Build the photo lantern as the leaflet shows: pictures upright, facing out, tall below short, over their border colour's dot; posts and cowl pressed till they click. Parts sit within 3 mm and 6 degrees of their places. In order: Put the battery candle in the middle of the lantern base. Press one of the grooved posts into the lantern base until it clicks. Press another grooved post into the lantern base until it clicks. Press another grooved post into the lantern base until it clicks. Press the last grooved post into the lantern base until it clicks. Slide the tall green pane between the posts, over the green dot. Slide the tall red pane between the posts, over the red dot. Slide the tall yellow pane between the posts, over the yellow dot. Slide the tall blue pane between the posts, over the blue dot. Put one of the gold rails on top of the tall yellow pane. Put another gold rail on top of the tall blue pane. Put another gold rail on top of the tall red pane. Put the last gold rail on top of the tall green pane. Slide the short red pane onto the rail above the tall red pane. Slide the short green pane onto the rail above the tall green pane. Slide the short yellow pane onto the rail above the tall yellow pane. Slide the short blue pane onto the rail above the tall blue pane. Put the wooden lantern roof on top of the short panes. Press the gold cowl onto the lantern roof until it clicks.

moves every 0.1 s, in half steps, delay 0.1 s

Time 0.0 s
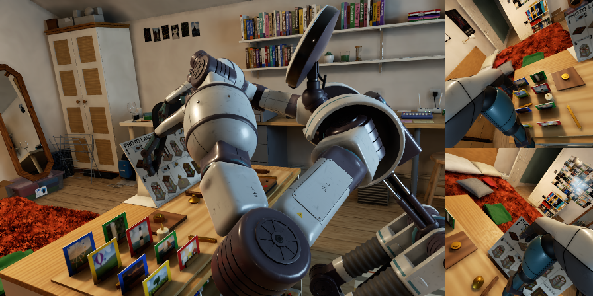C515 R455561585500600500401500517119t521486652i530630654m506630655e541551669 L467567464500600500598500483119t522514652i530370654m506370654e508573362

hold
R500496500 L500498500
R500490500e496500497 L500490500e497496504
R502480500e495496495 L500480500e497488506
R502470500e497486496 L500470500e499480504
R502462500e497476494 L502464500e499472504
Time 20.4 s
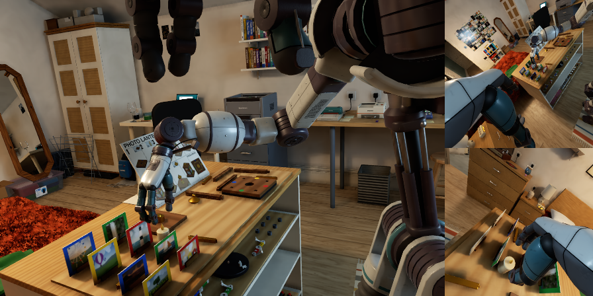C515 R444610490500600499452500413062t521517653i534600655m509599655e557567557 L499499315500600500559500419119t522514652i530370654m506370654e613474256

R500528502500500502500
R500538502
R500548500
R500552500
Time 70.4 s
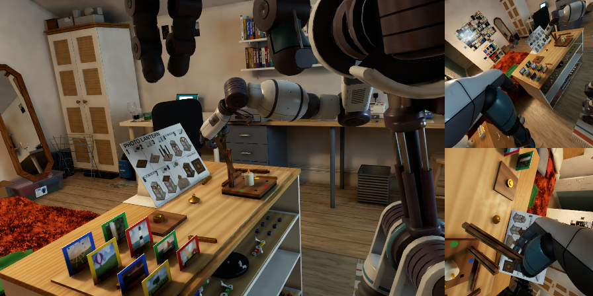C515 R491579579506561579408534481012t522541653i534574654m509573654e617556564 L499499315500600500558500419119t522514652i530370654m506370654e613474256

R578508503533524507500
R578510505533524509500
R575510510533526509500
R572514518533526507500
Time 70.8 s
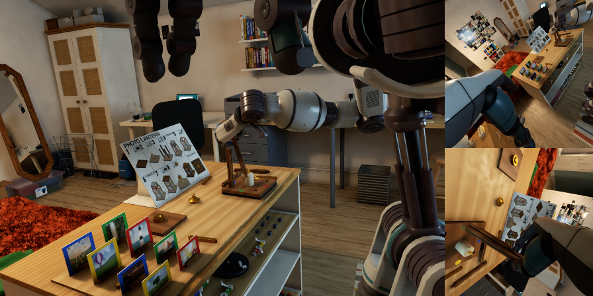C515 R507579581517543589404529504012t522541653i534574654m509573654e630561555 L499499315500600500559501419119t522514652i530370654m506370654e613474256

R567520527535524507500
R564528537535524507500
R563530545533524507500
R560530546533524507500e527516461
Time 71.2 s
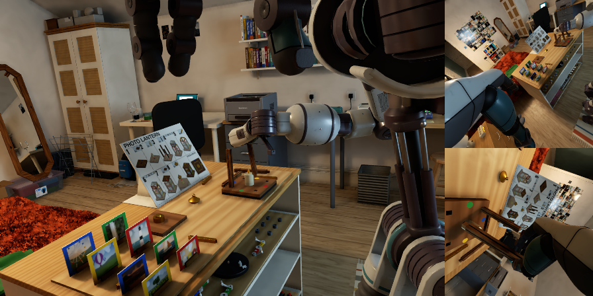C515 R521582587531524592405519527012t522541653i534574654m509574654e640565545 L499499315500600500559501419119t522514652i530370654m506370654e613474256

R558532546531524506500e518514468
R553534543529524506500
R544536534524518503500
R531538524518512502500t500516495i498491497
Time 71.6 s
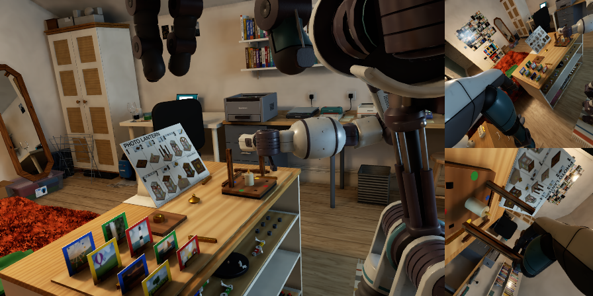C515 R533587596545507589411506545012t522541653i534574654m509574654e644568538 L499499315500600500559501419119t522514652i530370654m506370654e613474256

R516530514510506499500
R505522505
R500512500
hold
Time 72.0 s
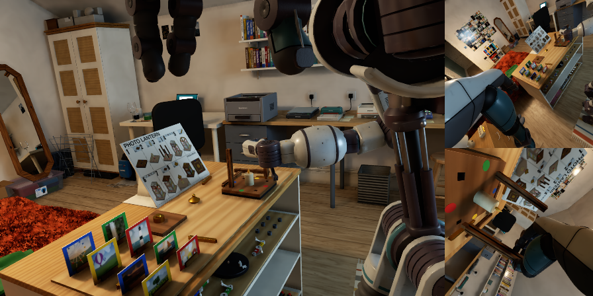C515 R536592598548501588412503548012t521541653i534574654m509574654e645570535 L499499315500600500559500419119t522514652i530370654m506370654e613474256

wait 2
R500502500
R500506500502502500500
R500508500
R500506500504500501500
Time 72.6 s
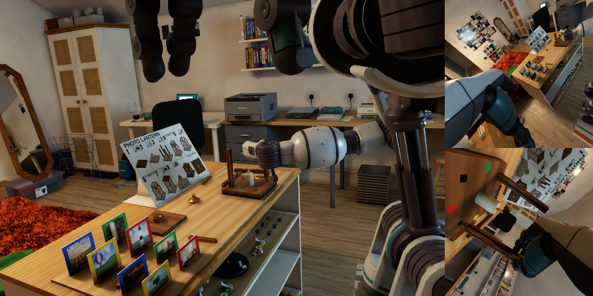C515 R536593598549501587413503549012t521541653i534574654m509574654e644571534 L499499315500600500558500419119t522514652i530370654m506370654e613474256

hold
hold
hold
hold
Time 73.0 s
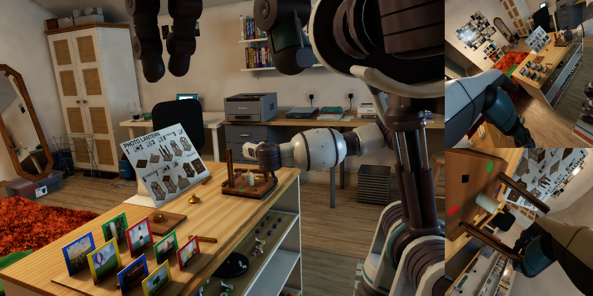C515 R536593598549500587413502549012t521541653i534574654m509574654e644571534 L499499315500600500558500419119t522514652i530370654m506370654e613474256

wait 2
R500502500
hold
R500504498
R500508498
R500510500
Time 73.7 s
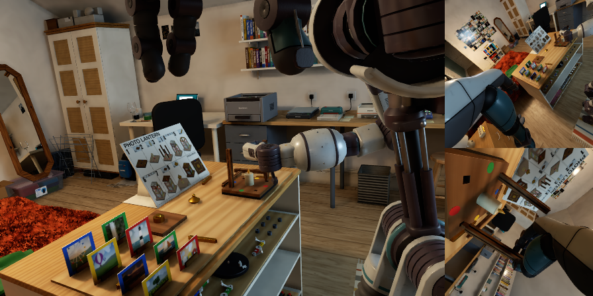C515 R536594598549500587413502549012t521541653i534574654m509574654e644572534 L499499315500600500559500419119t522514652i530370654m506370654e613474256

R500510500
R500512500e499498504
R500500500
hold
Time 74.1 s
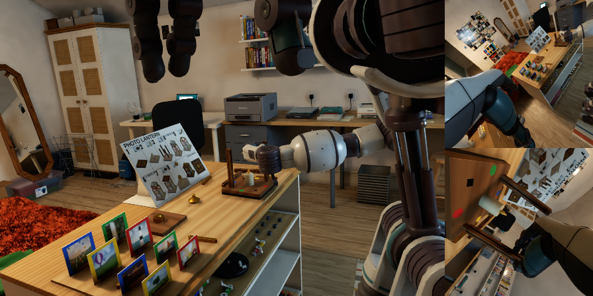C515 R536596598549500587413502549012t519541653i533574654m509573654e644572534 L499499315500600500559500419119t522514652i530370654m506370654e613474256

R500492502
hold
hold
hold
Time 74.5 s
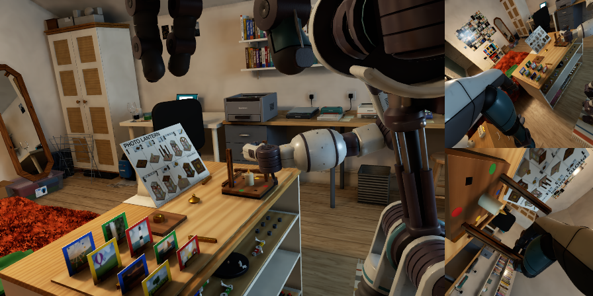C515 R536595598549500587413502549012t520541653i533574654m509573654e644571534 L499499315500600500559500419119t522514652i530370654m506370654e613474256

R500496500
R500492500
R500490500t503517495m499491497
R500490500
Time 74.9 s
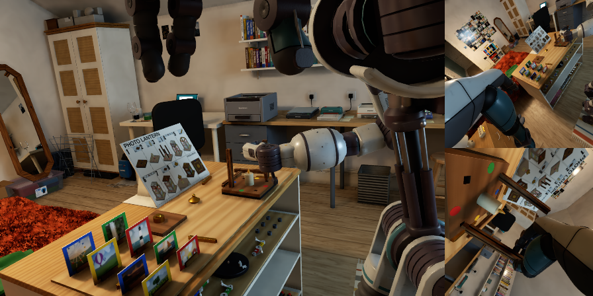C515 R536594598549500587413502549012t520541653i533574654m509573654e644571534 L499499315500600500558500419119t522514652i530370654m506370654e613474256

hold
hold
hold
R500502500
R500506498500498498500
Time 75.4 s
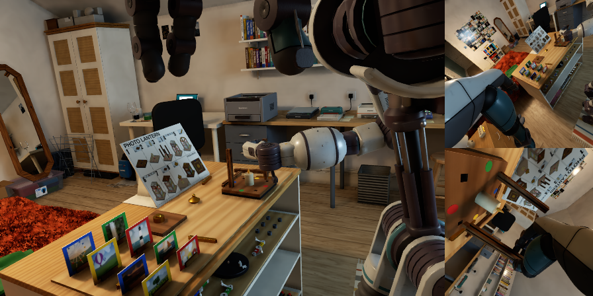C515 R536593598549500587413502549012t520541653i533574654m508573655e644571535 L499499315500600500558500419119t522514652i530370654m506370654e613474256

R500506498501496496500
R500506498
hold
Rt504517495
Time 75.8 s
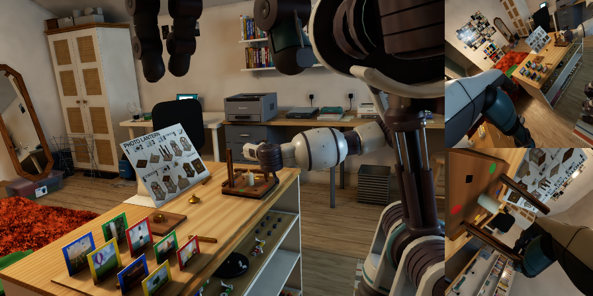C515 R536594598547499588412503547012t520541653i533574654m508573655e645570535 L499499315500600500558500419119t522514652i530370654m506370654e613474256

hold
hold
hold
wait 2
R500500502502498500500
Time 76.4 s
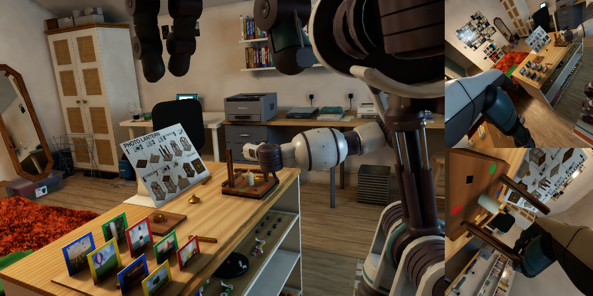C515 R536594598547499588412503547012t521540653i533574654m508573655e645570535 L499499315500600500559500419119t522514652i530370654m506370654e613474256

R500502502
R502506502
R500508500
R500510500
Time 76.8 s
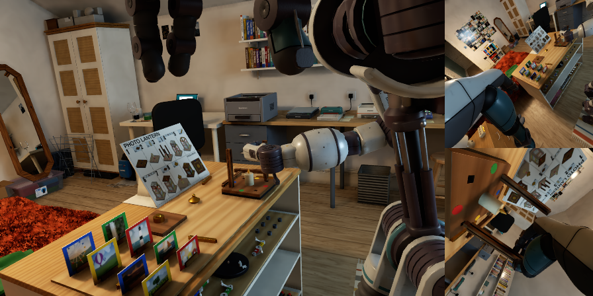C515 R536594598546498589411503546012t521540653i533574654m508573655e645570535 L499499315500600500559500419119t522514652i530370654m506370654e613474256

R500510500
R500500500
hold
hold
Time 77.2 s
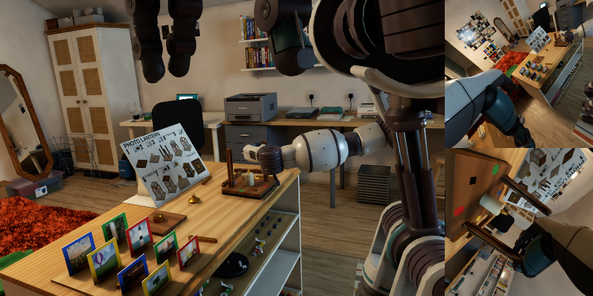C515 R536595598546498589411503546013t520540653i533574654m508573655e645570534 L499499315500600500559500419119t522514652i530370654m506370654e613474256

hold
hold
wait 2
R500496500
R500494500
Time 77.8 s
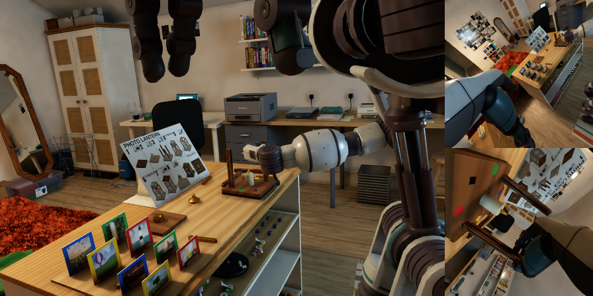C515 R536595598546498589411503546013t520540653i533574654m508573655e645570535 L499499315500600500558500419119t522514652i530370654m506370654e613474256

R500490500
R500490500
hold
hold
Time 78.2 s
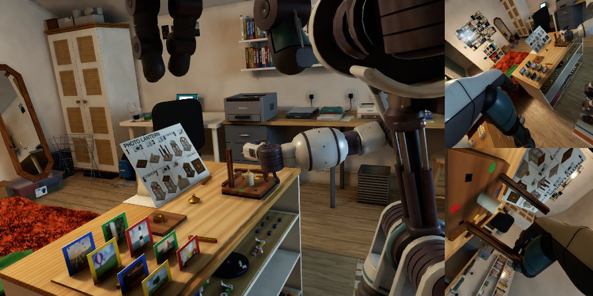C515 R536593598546498589411503546013t521540653i533574654m508573655e645570535 L499499315500600500559500419119t522514652i530370654m506370654e613474256

hold
R500502500498502498500
hold
R500504500499502496500
hold
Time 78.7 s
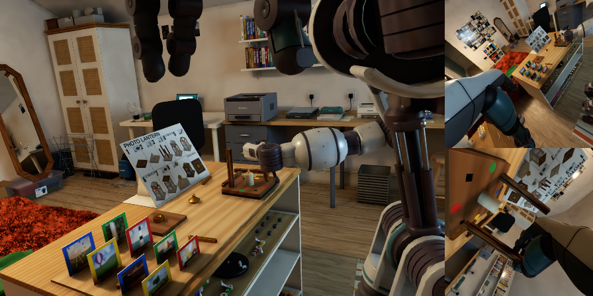C515 R536593598547498588412504547013t521540653i533574654m508573655e645570535 L499499315500600500559500419119t522514652i530370654m506370654e613474256

R500502500
hold
hold
R500500500498500500500
hold
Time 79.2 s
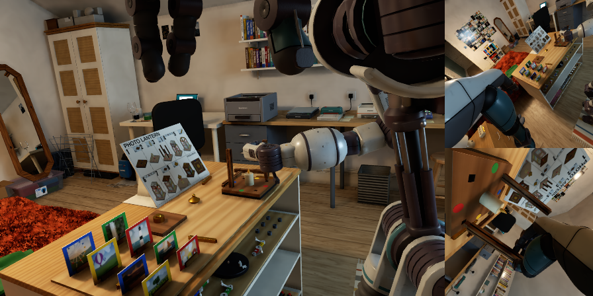C515 R536594598547498588412505547013t521540653i533574654m508573655e645571535 L499499315500600500559500419119t522514652i530370654m506370654e613474256

hold
hold
R500502500
R500504500
R500508500
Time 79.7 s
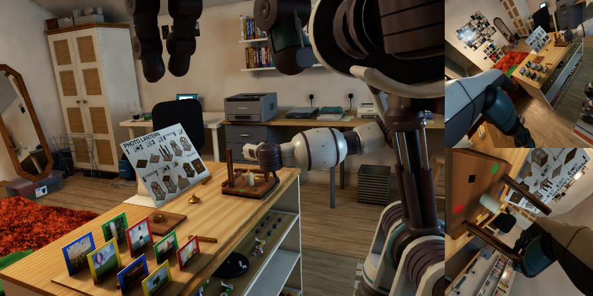C515 R536594598547499588412506547013t521540653i533574654m508573655e645570535 L499499315500600500558500419119t522514652i530370654m506370654e613474256

R500510500
R500510500
R500510500
R500510500
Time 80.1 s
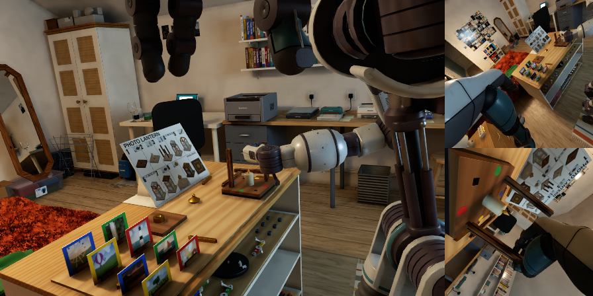C515 R536596598547498588412506547013t521540653i533574654m508573655e644571534 L499499315500600500558500419119t522514652i530370654m506370654e613474256

R500512500
R500510500
R500508500
hold
